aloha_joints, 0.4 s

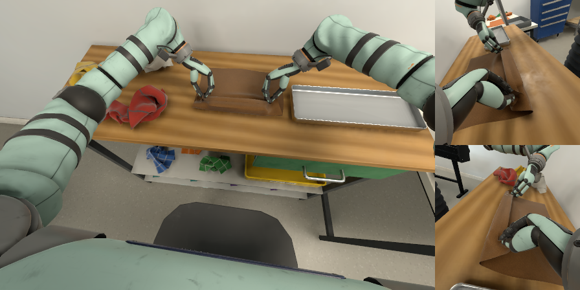R joints 82 43 -75 63 154 -88 -13, 529 -103 883, -50 2 -87, 22 97 -11, 0, tips 12 41 101, 19 44 104, 3 46 104. L joints 65 37 -39 66 135 -110 4, 524 122 884, -49 -3 -87, -23 97 10, 0, tips 13 -37 102, 17 -49 104, 4 -49 104. Torso joints 212. Base. Head 8 55. Camera 147 10 1313, 42 8 -90, 14 -99 -2
[1.142, 0.646, -0.673, 1.154, 2.363, -1.927, 0.072, 0.00, 0.013, -0.037, 0.102, 0.017, -0.049, 0.104, 0.004, -0.049, 0.104, 1.436, 0.758, -1.300, 1.106, 2.683, -1.533, -0.229, 0.00, 0.012, 0.041, 0.101, 0.019, 0.044, 0.104, 0.003, 0.046, 0.104, 0.212, 0.000, 0.000, 0.000, 0.138, 0.960]

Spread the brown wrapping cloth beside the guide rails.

[1.147, 0.641, -0.677, 1.141, 2.362, -1.932, 0.070, 0.00, 0.014, -0.042, 0.100, 0.017, -0.044, 0.102, 0.004, -0.047, 0.103, 1.435, 0.753, -1.300, 1.097, 2.679, -1.533, -0.233, 0.00, 0.017, 0.064, 0.087, 0.016, 0.026, 0.094, 0.004, 0.036, 0.099, 0.212, 0.000, 0.000, 0.000, 0.141, 0.960]
